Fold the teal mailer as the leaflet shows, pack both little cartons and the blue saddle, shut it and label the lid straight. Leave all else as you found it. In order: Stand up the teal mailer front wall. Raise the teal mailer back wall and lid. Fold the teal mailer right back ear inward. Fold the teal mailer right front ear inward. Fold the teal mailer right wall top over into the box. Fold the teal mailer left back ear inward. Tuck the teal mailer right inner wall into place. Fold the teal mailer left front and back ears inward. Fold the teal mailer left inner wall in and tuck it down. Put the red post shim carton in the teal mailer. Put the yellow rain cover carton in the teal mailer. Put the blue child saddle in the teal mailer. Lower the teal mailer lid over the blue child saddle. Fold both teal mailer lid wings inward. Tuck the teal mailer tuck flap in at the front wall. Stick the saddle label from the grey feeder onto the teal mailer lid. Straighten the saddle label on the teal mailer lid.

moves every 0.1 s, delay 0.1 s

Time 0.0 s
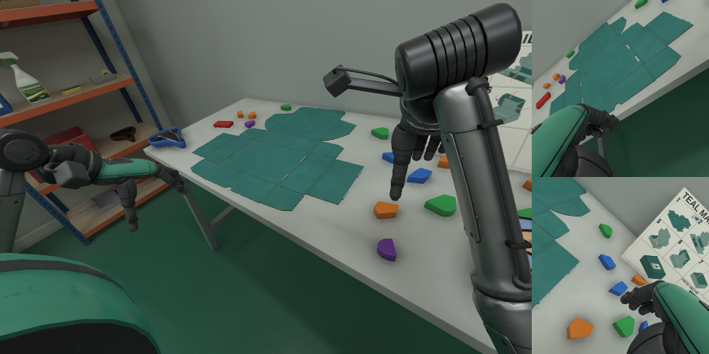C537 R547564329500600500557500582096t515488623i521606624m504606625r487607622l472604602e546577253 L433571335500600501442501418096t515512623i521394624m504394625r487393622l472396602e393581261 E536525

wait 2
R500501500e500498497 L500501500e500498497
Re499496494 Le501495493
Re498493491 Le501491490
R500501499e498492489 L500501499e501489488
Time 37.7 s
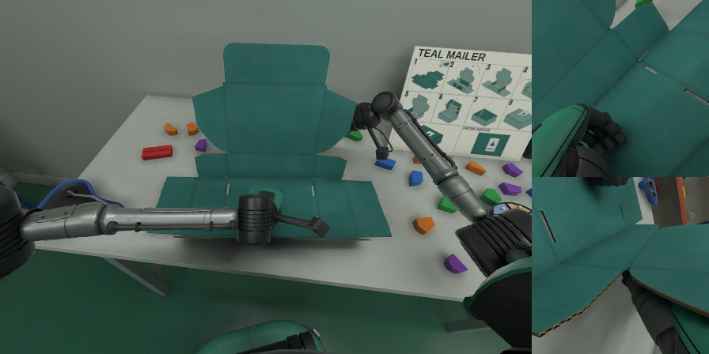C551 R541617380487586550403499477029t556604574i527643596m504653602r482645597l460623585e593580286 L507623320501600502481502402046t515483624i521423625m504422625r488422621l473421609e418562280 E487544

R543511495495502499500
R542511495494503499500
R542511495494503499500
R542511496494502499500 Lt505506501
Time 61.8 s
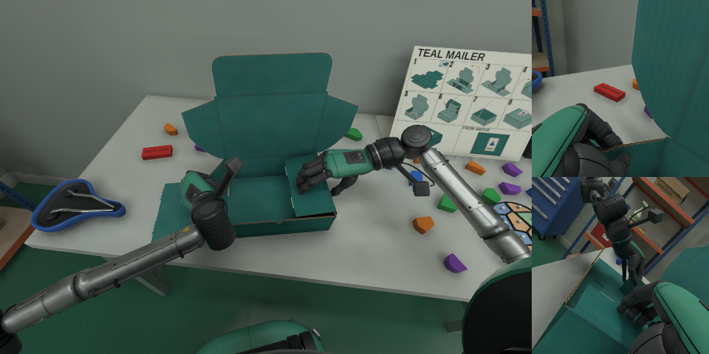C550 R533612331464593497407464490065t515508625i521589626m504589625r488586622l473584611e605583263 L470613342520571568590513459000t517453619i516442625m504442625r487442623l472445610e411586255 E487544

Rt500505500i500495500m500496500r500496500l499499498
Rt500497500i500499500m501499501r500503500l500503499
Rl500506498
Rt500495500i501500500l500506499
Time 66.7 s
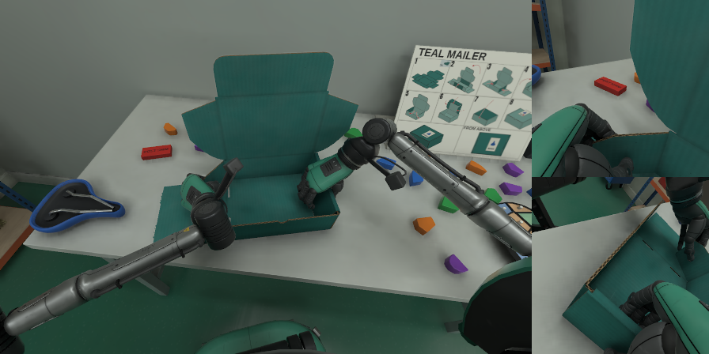C551 R538622331510599502404510476025t516528624i521569625m504567625r488569621l472564609e605578273 L469616341521573565591511459006t518458620i516438625m504437625r488435623l472439610e411587253 E487544

L478464488487518500500t497511504i505499501r500502499e459472490
Rt502523492i499485496m500493498r500498500 L472472495493526500500t497504502i505502499m500502499r500503499l500499500e448464478
R501499500499500504500 L470483505498531500500t499489497i503508498m500505498r500503499e450461471
R502498500498500511500t503525491i499484496m500492498r500498500 L472490513500532500500t502476490i500514495m500507497r501504499l500505500e460462474
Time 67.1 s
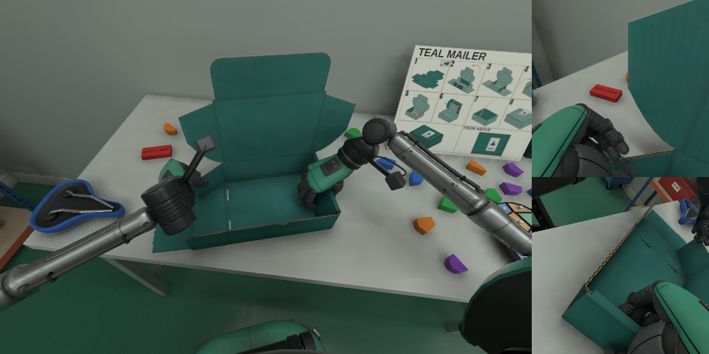C551 R538622331510599502403510476024t515529624i521568625m504567625r488568621l472564609e605578273 L462605337534581548578504438013t516466623i520438625m504438625r487438622l472436609e397577249 E487544

R504498501497500515500 L477497523500532500500t499504502i500499501m500501501r500503500l500503500
R505499501496500516500t504524491i499482494m500490497r500498500l500498500 L482503531500531499500i500495502m500497502r500504500l500504500
R505499501496500516500i499481493m501489496r500498500 L488508533501529498500t500508503i500497501m500497501
R504499501497500515500t504521492i499480493m501489496r500498500l500498500 L495512529502528497500t500502502i500501501m500502501r500502500l500503500
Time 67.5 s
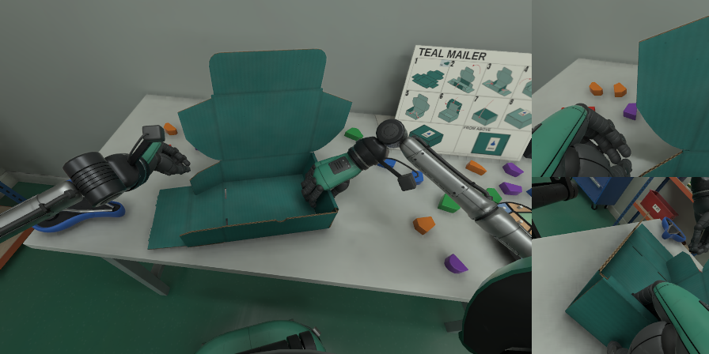C551 R538621331491600498403491476014t515537622i521566626m504565625r488565621l472563609e606579270 L454603345551581527542504409006t515461623i521441625m504441625r487442621l472440609e385564243 E487544

R502499501497500512500 L503514523503526496500t500497501i500503501m500504501r500504500l500505500
R501499500t504518492i500483494m500492497r500498500l500498500 L510515516505523494500i500504500m500505500r500504500l500505500
R501499500499500502500t504520491i500483494r500497500l500498500 L515517512505520493500t500494500i500506500m500506500r500504500
R500500499500500501500t504522490i499482494 L513515508505515494500i500506500m500506500
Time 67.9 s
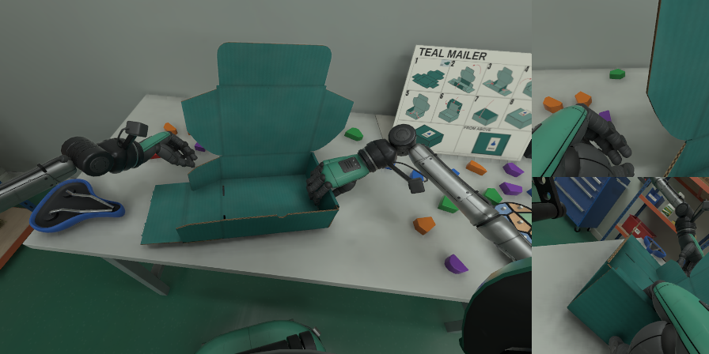C551 R539621331475597494406474477004t516541621i521560624m505560624r488563621l472561609e605581267 L455608353563577509506506400003t515462625i521443626m504444626r487446621l472446609e387561250 E487544

Rt504524489i499482493m500492497r500497499l501498500 L507508504t500496499m500502499
Rt504525488i499480492m500491497r500497499 L502502500t501487495i500507497m500504498r500501500
R500499500t504526487i499479491m500490496l501498499 Lt503474489i499514494m501506497
Rt504527486i499478491m500489496l500498499 Lt502481492i499510495m501505498
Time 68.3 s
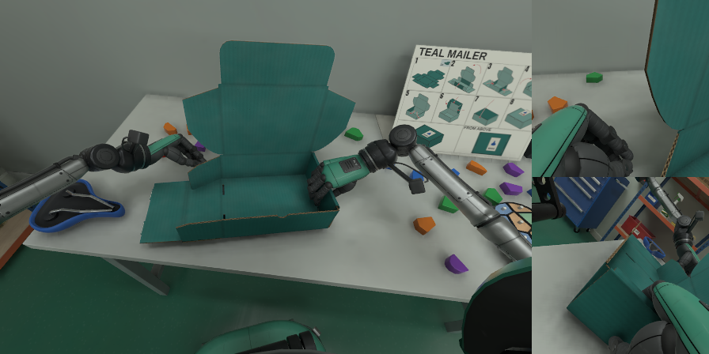C551 R539621331474596494406474477003t516541621i521560625m504559624r488560620l472559609e605581267 L459611355568574503493511401000t515457624i521448626m504449625r487449621l472447609e391564254 E487544

R499500500501500497500 Lt501492497i499506497m500502499
R498502500502500491500 Lt501499500i500503499m499500500
R498504499503500486500 Li500503499
R498505499504500484500 Lt500498499i500503499
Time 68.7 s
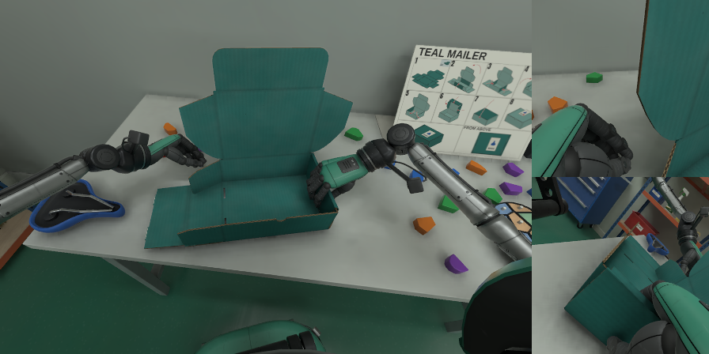C551 R539621331478597495405477477003t517540622i525559625m503558625r488559620l473558609e605580268 L459611355567574504493511401000t514455623i521446626m504449625r487449621l472447609e391564254 E487544

R498505499504500483500
R498505499504500483500t501529485i494479490m501491495r500498500 Lm501501500
R498506499503500483500
R498508499503500483500
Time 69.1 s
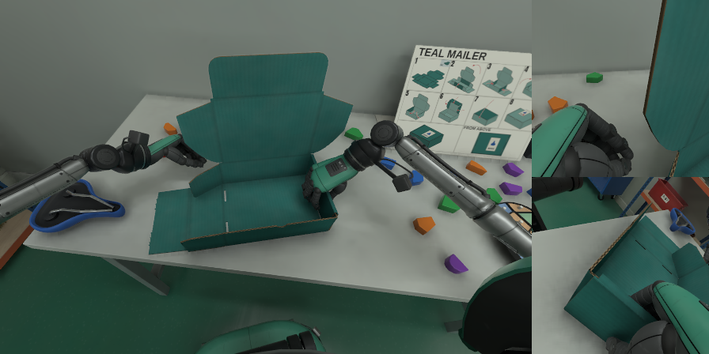C551 R539623331504600502403504476003t518539622i526558625m503557624r488558620l473558608e606578272 L459611355567574504494511401000t514456624i522446626m504449625r487449621l472447609e391564254 E487544

R499509499503500487500t501532483i492480490m501493497r500498500
R501509499501500493500
hold
Rt502534481i493484493r500498500
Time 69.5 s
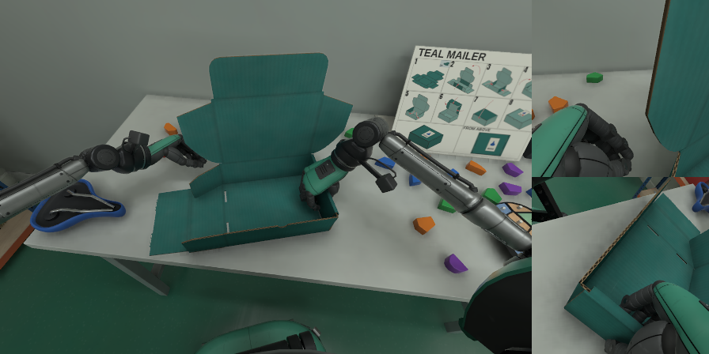C551 R538624331521598506405522477003t518537623i526556624m504556623r488556620l473558608e605577276 L459611356567574504494511401000t514456624i522447626m504449625r487449621l472447609e391564254 E487544

hold
hold
Rt503533482i500482492r501497499
hold
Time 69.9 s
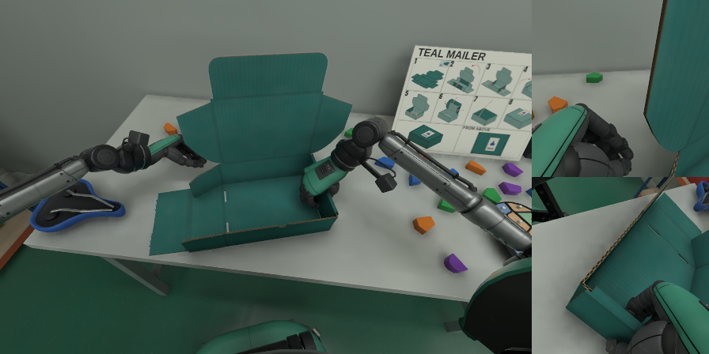C551 R538624331521597506405522477004t517539623i519557624m504557623r488556621l473558608e604577276 L459611356567574504494511401000t514456624i522447626m504449625r487449621l472447609e391564254 E487544

hold
L500500503
hold
hold
hold
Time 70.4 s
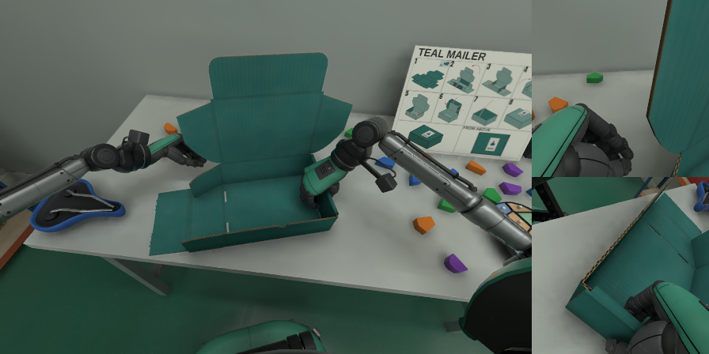C551 R538624331522597506405522477004t518538623i521557624m504557623r488555621l473558608e604577276 L459611356567574504494511401000t514456624i522447626m504449625r487449621l472447609e391565254 E487544

R500509500501500494500
R500511500502500489500
R500511500501500491500 L500501501
R501511500
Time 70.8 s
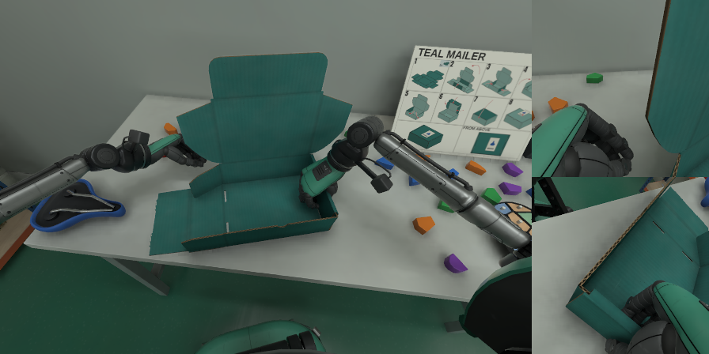C551 R538624331528596508407529477004t518538623i521557624m504557623r488555620l473558608e603578277 L459611356567574504494511401000t514456624i522447626m504449625r487449621l472447609e391565255 E487544

hold
hold
R502508500499501501500
R503506500498501505500t501529485i499484493m500493498r500498499
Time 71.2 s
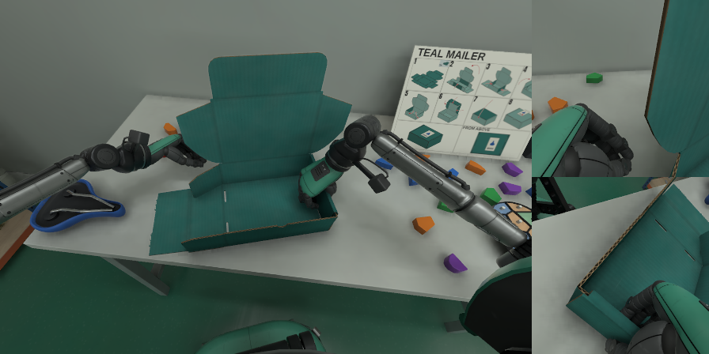C551 R538624332529595509407530477004t518538623i521557624m504557623r488555620l473558608e603578278 L459611356567574504494511401000t514456624i522447626m504449625r487449621l472447609e391565255 E487544

R503503500497500507500t500524489i499487495m500495498r500499500
R503500501497500508500t500516494i499491497m500497499
R503498501497500509500t500506498i500497499m500499499r500499500
R502496501498500509500t500499500i501500500m500500499r500500499
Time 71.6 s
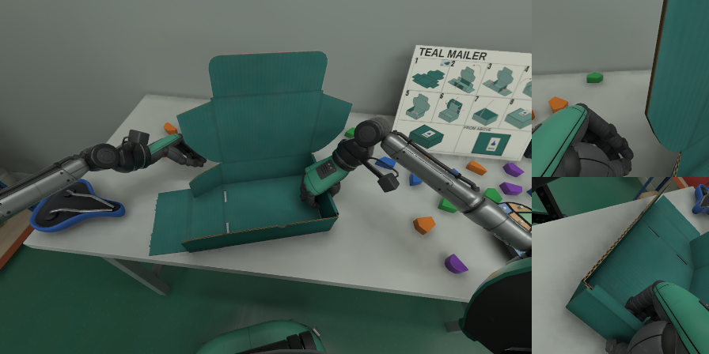C551 R539623331518598505405519476004t518538623i520558625m504557624r488556621l473558608e605577275 L459611356567574504494511401000t514456624i522447626m504449625r487449621l472447609e391564254 E487544

Rt500499500i501500500m500501500r500501499l500502500
R500499499499500502500t500498500i500501500m500501500r500501500l500503500
R500499500i500502499m500502500r500502500l500503500
Rt500498500i500502500m500502500r500503500l500503500
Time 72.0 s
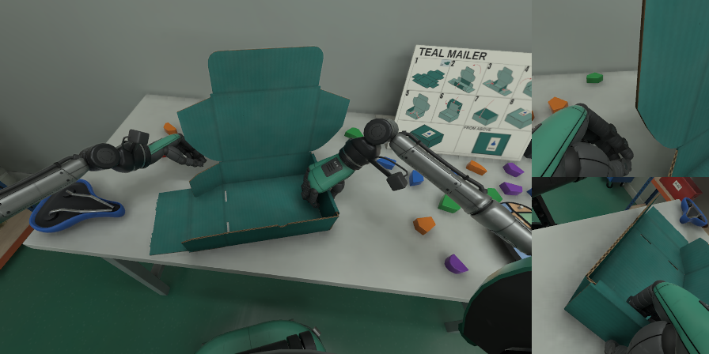C551 R539623331510599503404511476009t518535623i521560625m504559624r488557620l473559608e606577273 L459611356567574504494511401000t514456624i522447626m504449625r487449621l472447609e391564254 E487544

Ri500502500
R500499499500500501500t497497501i500503501m500503502r500504501l500504501
R501491499499500505500i500501500
R502485500498500510500t498498501m500501501
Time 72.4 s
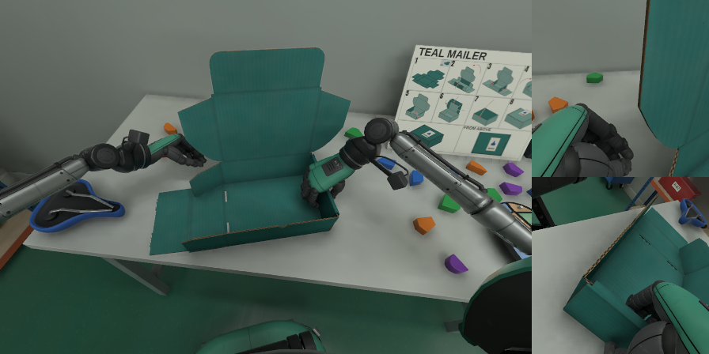C551 R539622331509600502403510476014t517533623i521562625m504561624r488561621l473563609e606577273 L459611356567574504494511401000t514456624i522447626m504449625r487449621l472447609e391564254 E487544

R502488500498500508500i500499500
hold
R500499500
Rt500503500i500499500m500497500r500498500l500497500
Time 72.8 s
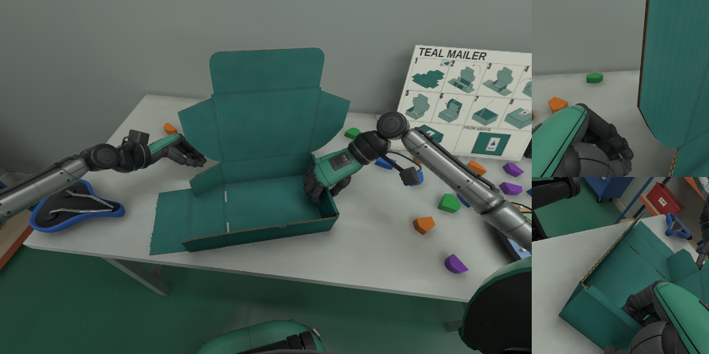C551 R539618331500600500403500476016t515531624i521562625m504563625r488562621l473565609e607576272 L459611356567574504494511401000t514456624i522447626m504449625r487449621l472447609e391564254 E487544

Rt500505500i500496500m500495500r500496500l500495500
Rt500505500m500495500r500495500l500494500
Rt500505500i500496500m500495500r500495500l500494500
Rt500501500r500495500l500494500
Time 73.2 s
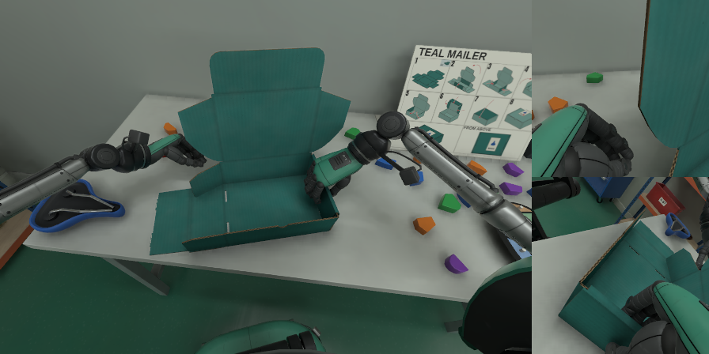C551 R539618331500600500403500476009t515535624i521559625m504558626r488559621l473560609e607576272 L459611356567574504494511401000t514456624i522447626m504449625r487449621l472447609e391564254 E487544

Rt501514495i499493498m500496498l500497500
Rt503528487i499487494m501493496
Rt505538479i499481491m501490494r500495498
Rt505536480r500494497
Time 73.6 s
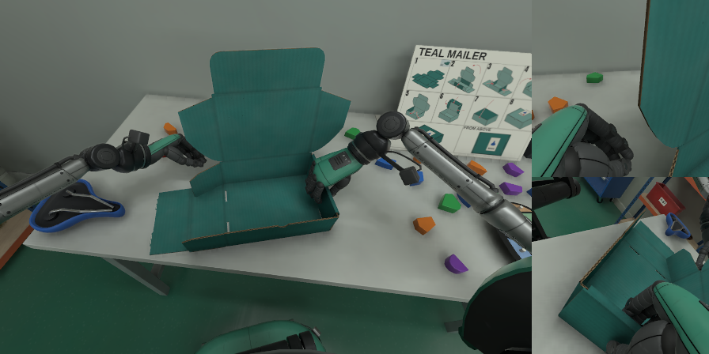C551 R539618331500600500403500476004t515538624i521557625m504557625r488556622l473555610e607576272 L459612356567574504494511401000t514456624i522447626m504449625r487449621l472447609e391564254 E487544

Ri498480491m500488494r501493497l500499500
hold
Rr501494498
Rt503536480m501489495
Lt501497499
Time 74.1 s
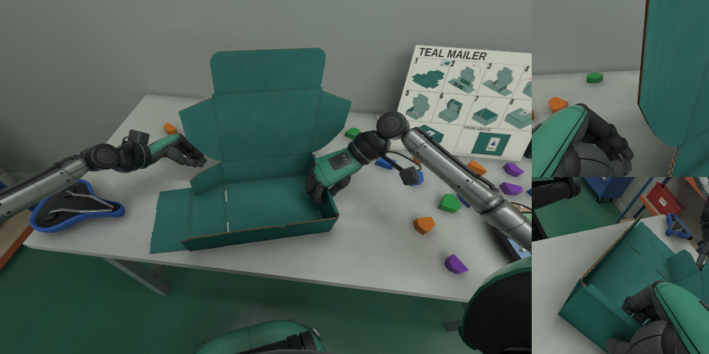C551 R539618331500600500403500476003t517538624i524557625m503556625r488555622l473555610e607576272 L459612356567574504494511401000t514456624i522447626m504449625r487449621l472447609e391564254 E487544

R500500500
R499504500501500495500
R498508499502500491500 Lt500497499
R499508499
R500508500500501497500
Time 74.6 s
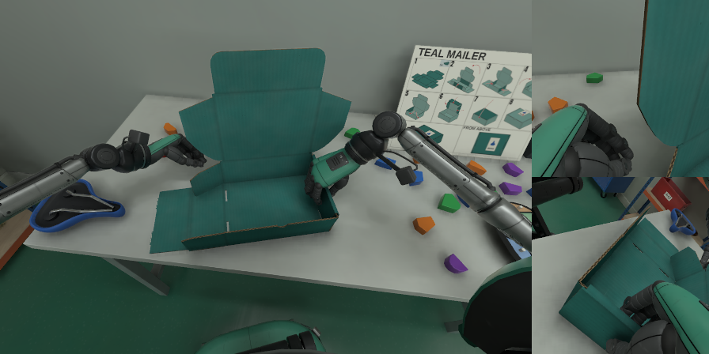C551 R539618331506600502403506475003t517538624i524557625m504556625r488554622l473555610e607576273 L459611356567574504494511401000t515456624i522447626m504449625r487449621l472447609e391565254 E487544

hold
hold
hold
L501500501e503507498
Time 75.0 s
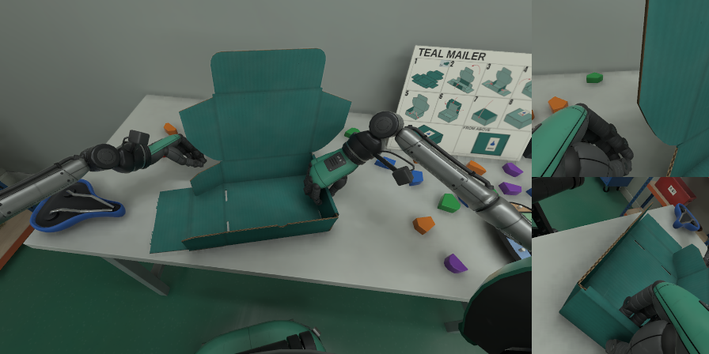C551 R539618331508600503403508476003t517538624i524556625m504555625r488554622l473555610e607576274 L459612356567574504494511401000t515456624i522447626m504449625r487449621l472447609e391565254 E487544

Le507517495
Le510523493
Le512524492
Le514525493
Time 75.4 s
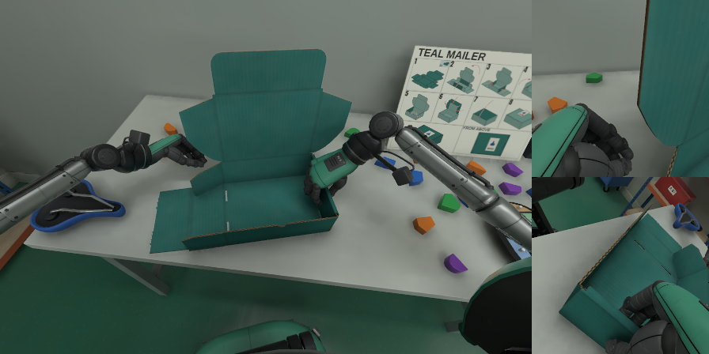C551 R539618331508600503403508476003t517538624i524556625m504555625r488554622l473555610e607576274 L459611356567574504493511401000t515456624i522447626m504449625r487449621l472447609e393570253 E487544

L500501501e517525493
Le519525494
Le521524495
L501501500e524524495
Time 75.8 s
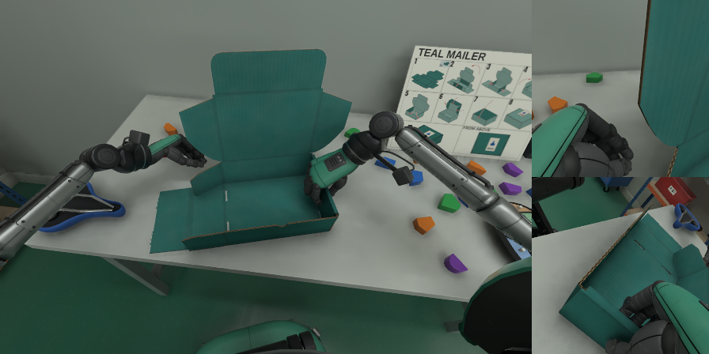C551 R539618331508600503403508476003t517538624i524556625m504555625r488554622l473555610e607576274 L459611356567574504494511401000t515456624i522447626m504449625r487449621l472447609e400581249 E487544

Le525522496
L501501501
Le508506500
hold
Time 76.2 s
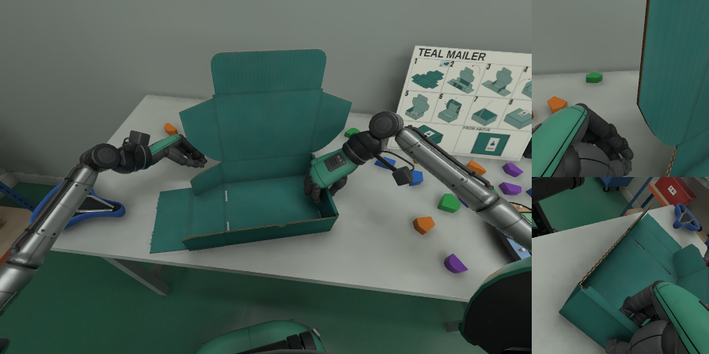C551 R538618331508600503403508476003t517538624i524556625m504555625r488554622l473555610e607576274 L459612356567574504494511401000t515456624i522447626m504449625r487449621l472447609e409589248 E487544

hold
R501508500 L501500498500501500500
R501512500500500498500 L504499483503501503500
R500517500500499497500 L508499468507501507500
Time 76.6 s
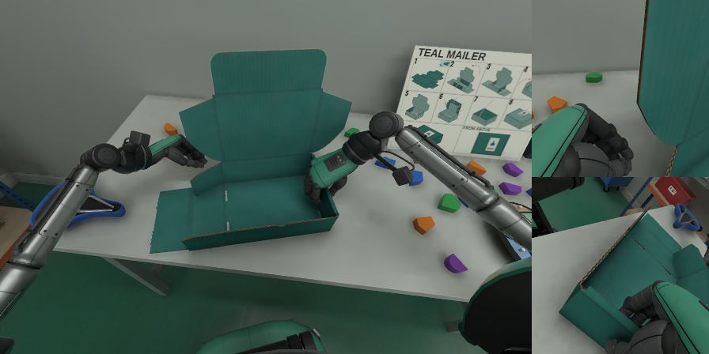C551 R539618331508600503403508476003t517538624i524556625m504555625r488554622l473555610e607576274 L459612356567574504493511401000t515456624i522447626m504449625r487449621l472447609e409589247 E487544

R501522500500499497500 L514499461512500511500
R501526500499499497500 L520500463515499514500
R501526500499499497500 L528500471517497518500
R501524500499500497500 L535500480517493520500t501491497i499506498m500502499e532524470
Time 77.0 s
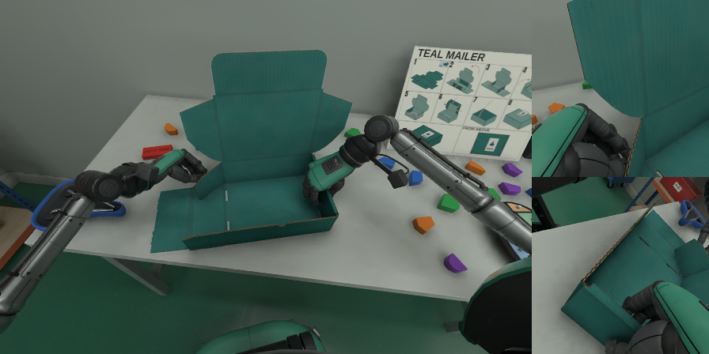C551 R538622332511599504404512475003t517537624i524555624m504554624r488553621l473555610e606577275 L464611342555582516491526404000t515456624i522446626m504449625r487449621l472447609e406592232 E487544

R502520499499500498500 L541499492515489520500t503477489i498514494m500506496e561534478
R502516499 L543500501512485520500t505465479i498521490m501510494e576532488
L539501512507484518500t506465479i498522489e565520505
L534501519504486515500e551509519
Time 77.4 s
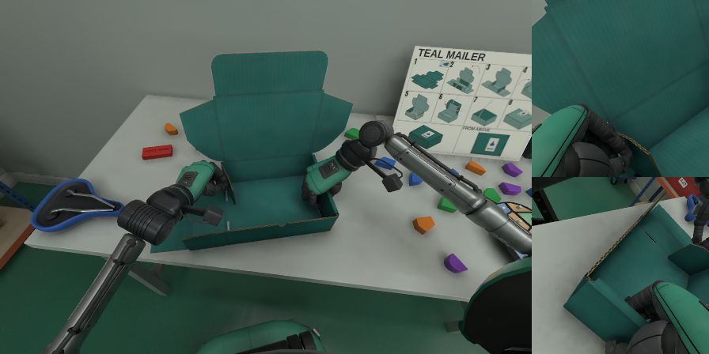C551 R538624332513599505404514475003t517537624i524555624m504554624r488552621l473555610e605577275 L478611337527587541495544410000t514452622i521447626m504449625r487449621l472447609e426603223 E487544

L527501525502489513500e542503526
L522502526501491511500t505471482i498521490m498509495e537500526
Rt504538479i496483493m501492497 L514501519500494507500t503479487i499516493m498507497
L506501509500498503500t502487492i499511495m499504498
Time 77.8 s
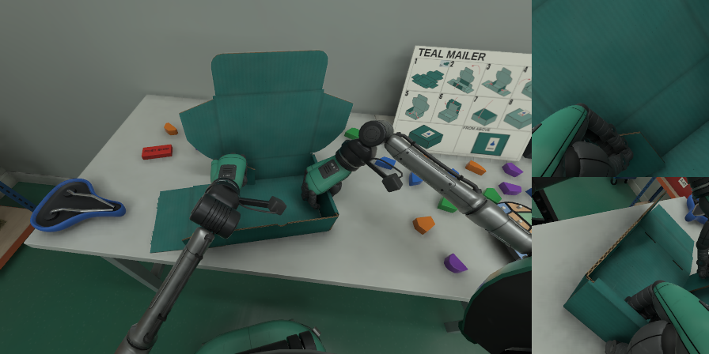C551 R538624332513599505404514475003t517536624i524555624m504554623r488552621l473555610e605577275 L488612346502588547502547412000t514450622i521446626m505449625r487449621l472447609e445606232 E487544

L501501503500500501500t501497497i498505498m501500500
L498502500500501500500t499510503i498496502m500497502
L485502488497507494500t499510503i500497502m500497502
L470502474495515488500
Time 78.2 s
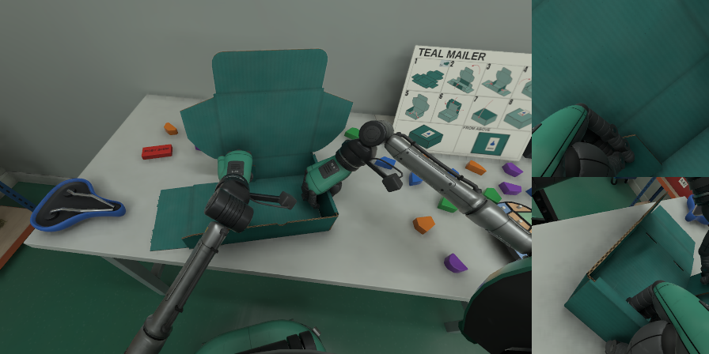C551 R538624332513599505404514475003t517537624i523555625m504554624r488552621l473555610e605577275 L489611347499588548503548412000t514446618i523450625m503451624r487449621l472447609e447605233 E487544

L460499473495521486500
L457497481496524488500t498509502i501497501
L458494486496524490500
L463493484497522493500t498509502
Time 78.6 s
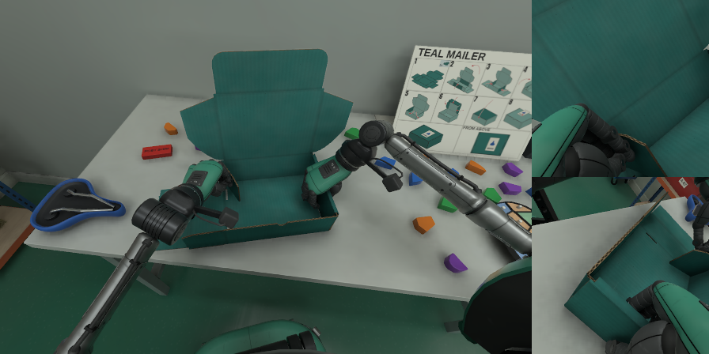C551 R538624332513599505404514474003t517537624i523555625m504554624r488552621l473555610e605577275 L478611338521589541490544411000t514447618i523449626m503452624r487449621l472447609e420601225 E487544

L468492480498520495500t497509502m499496502
L470493477497519495500i501496501
L469493475497519496500e457450489
L470493474497519496500i502496501e476468483
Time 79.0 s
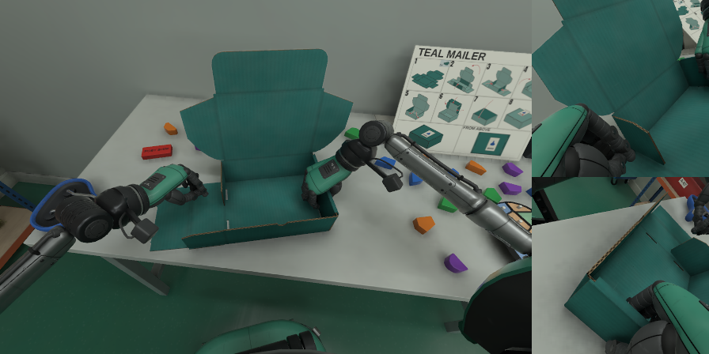C551 R538624332513599505404514474003t517537624i523555625m504554624r488552621l473555610e605577275 L463608327541587526464542417000t514449617i524449626m503452624r487449621l472447609e392581222 E487544

L473493472498519496500e492488479
L479495462498523497500t497505501i499501500e497495478
L486497449499529497500t499493497i498506499m501502499
L497501440499532498500t499512502i498502500m501500500
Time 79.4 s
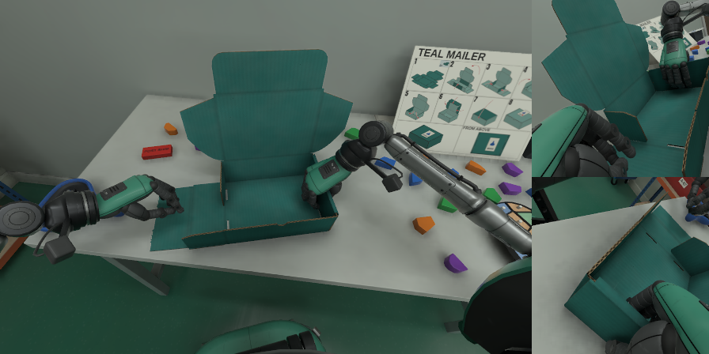C551 R538624332513599505404514474003t517537624i523555625m504554624r488552621l473555610e605577275 L453606313550586511443542429000t512456619i525445627m502448626r487449621l472447609e386573214 E487544

L507504438499531499500t499511503
L521508450499524499500i499499500m500501500
L534511469499516499500t501505502i499501500
L541514488499508500500t502502502
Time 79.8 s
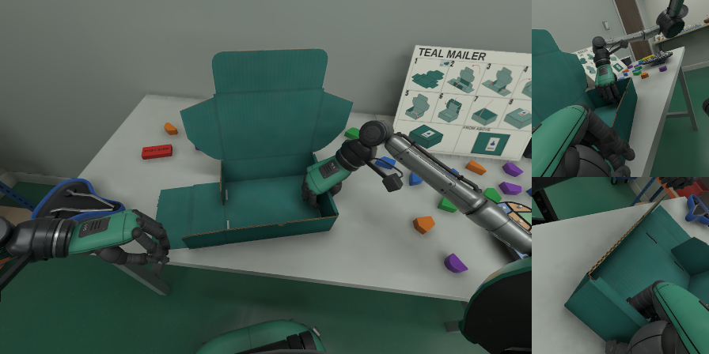C551 R538624332513599505404514474003t517537624i523555625m504554624r488552621l473555610e605577275 L455608289551585490421543457002t511465621i523448626m503449626r487449621l472447609e385569208 E487544

L540513502i499501500
L524508519t501499501
L503502535t501498501
L490498545500500500500t501497500m501500499
